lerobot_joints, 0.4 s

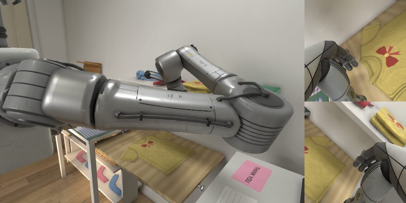R joints 61 62 -41 116 -117 84 -131, 578 -174 1044, -1 0 -100, 98 20 -1, 74, tips 11 7 134, 25 99 135, 6 96 135, -11 96 131. L joints 24 28 -35 113 11 -87 48, 619 183 821, 0 0 -100, -100 -2 0, 66, tips 12 -11 134, 25 -93 136, 6 -94 135, -11 -95 131. Torso joints 717. Base. Camera 2 -589 1299, 70 66 -29, 69 -72 2
{"right_j1.pos": 61.5, "right_j2.pos": 61.8, "right_j3.pos": -41.2, "right_j4.pos": 115.7, "right_j5.pos": -117.5, "right_j6.pos": 84.0, "right_j7.pos": -130.7, "right_grip.pos": 72, "right_thumb_x.pos": 11.4, "right_thumb_y.pos": 6.7, "right_thumb_z.pos": 134.1, "right_index_x.pos": 24.6, "right_index_y.pos": 98.6, "right_index_z.pos": 135.5, "right_middle_x.pos": 6.3, "right_middle_y.pos": 95.6, "right_middle_z.pos": 135.3, "right_ring_x.pos": -11.2, "right_ring_y.pos": 96.1, "right_ring_z.pos": 131.1, "left_j1.pos": 24.0, "left_j2.pos": 28.0, "left_j3.pos": -35.1, "left_j4.pos": 112.5, "left_j5.pos": 10.8, "left_j6.pos": -86.7, "left_j7.pos": 48.2, "left_grip.pos": 64, "left_thumb_x.pos": 12.1, "left_thumb_y.pos": -11.0, "left_thumb_z.pos": 134.0, "left_index_x.pos": 24.6, "left_index_y.pos": -93.4, "left_index_z.pos": 135.5, "left_middle_x.pos": 6.3, "left_middle_y.pos": -93.8, "left_middle_z.pos": 135.3, "left_ring_x.pos": -11.1, "left_ring_y.pos": -94.6, "left_ring_z.pos": 131.1, "t1.pos": 716.6, "forward.pos": 0.0, "left.pos": 0.0, "turn_left.pos": 0.0}

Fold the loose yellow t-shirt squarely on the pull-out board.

{"right_j1.pos": 57.0, "right_j2.pos": 57.4, "right_j3.pos": -46.1, "right_j4.pos": 113.8, "right_j5.pos": -128.0, "right_j6.pos": 80.8, "right_j7.pos": -125.7, "right_grip.pos": 59, "right_thumb_x.pos": 13.0, "right_thumb_y.pos": 13.3, "right_thumb_z.pos": 134.1, "right_index_x.pos": 24.6, "right_index_y.pos": 89.3, "right_index_z.pos": 135.1, "right_middle_x.pos": 6.3, "right_middle_y.pos": 87.9, "right_middle_z.pos": 135.3, "right_ring_x.pos": -11.1, "right_ring_y.pos": 89.5, "right_ring_z.pos": 131.1, "left_j1.pos": 23.9, "left_j2.pos": 26.4, "left_j3.pos": -36.5, "left_j4.pos": 110.8, "left_j5.pos": 8.8, "left_j6.pos": -86.1, "left_j7.pos": 49.2, "left_grip.pos": 61, "left_thumb_x.pos": 12.0, "left_thumb_y.pos": -11.6, "left_thumb_z.pos": 134.0, "left_index_x.pos": 25.1, "left_index_y.pos": -89.7, "left_index_z.pos": 135.5, "left_middle_x.pos": 6.3, "left_middle_y.pos": -90.0, "left_middle_z.pos": 135.3, "left_ring_x.pos": -11.1, "left_ring_y.pos": -90.0, "left_ring_z.pos": 131.1, "t1.pos": 716.6, "forward.pos": -0.1, "left.pos": 0.0, "turn_left.pos": 0.0}
